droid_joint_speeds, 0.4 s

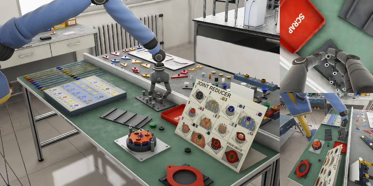R joints -31 122 -26 86 -29 30 7, 524 -928 71, 0 -1 -100, -16 99 -1, 4, tips 0 -13 176, 15 13 177, -15 14 178. Torso joints 693. Base. Camera -1157 -1422 905, 85 32 -41, 32 -94 -6

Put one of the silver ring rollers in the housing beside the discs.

[0.45, 0.13, -0.47, 0.19, 0.06, 0.09, -0.17, 1.00, 0.000, 0.000, 0.000, 0.000, 0.000, 0.000, 0.000, 0.000, 0.000, -0.002, 0.000, 0.000, 0.000]
